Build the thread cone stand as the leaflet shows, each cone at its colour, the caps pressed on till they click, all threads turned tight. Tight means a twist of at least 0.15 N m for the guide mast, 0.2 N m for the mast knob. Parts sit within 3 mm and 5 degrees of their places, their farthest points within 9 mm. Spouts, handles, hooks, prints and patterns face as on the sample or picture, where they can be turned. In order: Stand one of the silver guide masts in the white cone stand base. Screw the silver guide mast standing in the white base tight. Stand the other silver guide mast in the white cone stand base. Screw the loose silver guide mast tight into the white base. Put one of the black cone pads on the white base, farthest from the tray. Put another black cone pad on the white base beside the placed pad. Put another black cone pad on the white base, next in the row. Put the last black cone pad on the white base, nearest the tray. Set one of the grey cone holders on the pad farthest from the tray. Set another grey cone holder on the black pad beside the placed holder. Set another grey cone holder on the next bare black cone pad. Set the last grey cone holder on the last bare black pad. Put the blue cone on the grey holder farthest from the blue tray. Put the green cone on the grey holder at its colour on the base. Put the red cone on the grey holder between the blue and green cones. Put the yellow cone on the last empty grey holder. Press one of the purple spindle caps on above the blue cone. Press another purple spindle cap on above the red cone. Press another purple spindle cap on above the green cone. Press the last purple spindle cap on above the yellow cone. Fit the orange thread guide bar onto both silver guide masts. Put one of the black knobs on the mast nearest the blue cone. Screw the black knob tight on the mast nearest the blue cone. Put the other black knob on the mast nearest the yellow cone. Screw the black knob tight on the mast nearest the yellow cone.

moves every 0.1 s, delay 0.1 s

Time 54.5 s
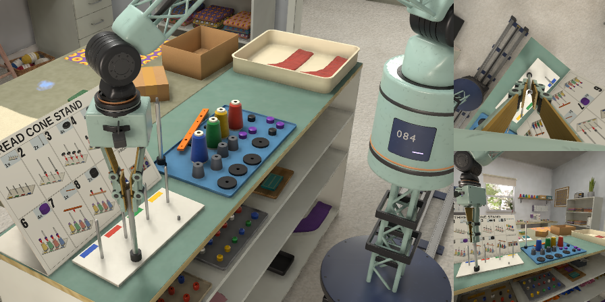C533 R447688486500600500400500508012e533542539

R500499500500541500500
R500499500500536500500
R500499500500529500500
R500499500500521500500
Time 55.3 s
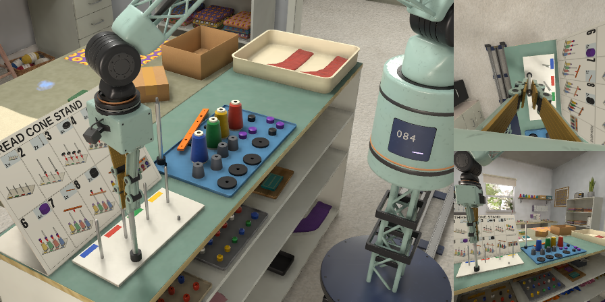C533 R447689486500600500431500572012e533542539

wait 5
R500498500500500500510
hold
hold
hold
hold
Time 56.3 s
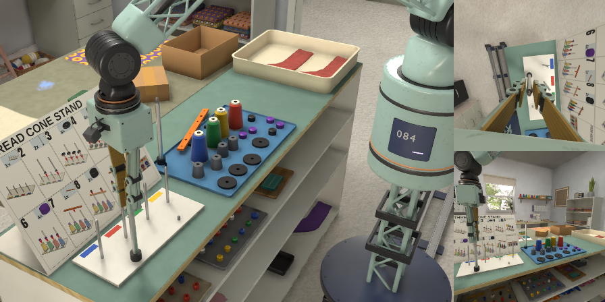C533 R447688486500600500431500572021e533542539

hold
R500501500500491500500
R500501500500476500500
R500500500500465500500
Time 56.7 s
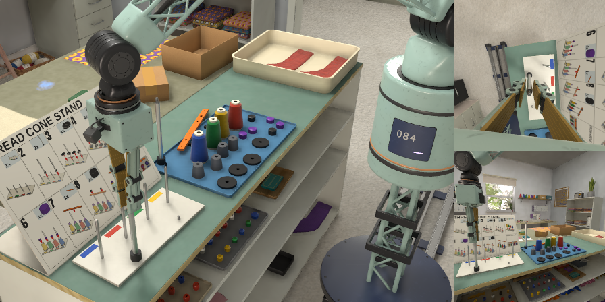C533 R447688486500600500430500572022e533542539

R500499500500461500500
R500500500500461500500
R500501500500461500500
R500500500500461500500
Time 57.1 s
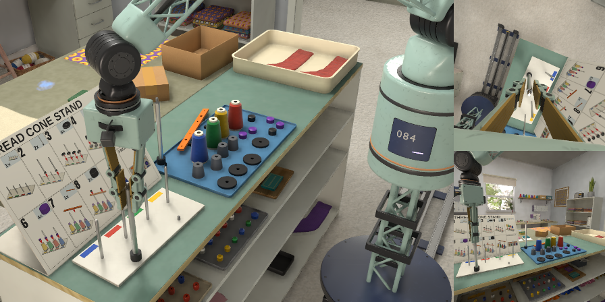C533 R447688486500600500403500523022e533542539

R500499500500461500500
R500500500500460500500
R500501500500460500500
R500500500500461500500
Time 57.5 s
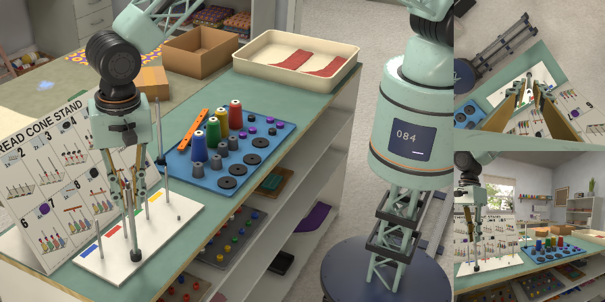C533 R447688486500600500406500466022e533542539

R500499500500461500500
R500500500500461500500
R500500500500461500500
R500500500500464500500
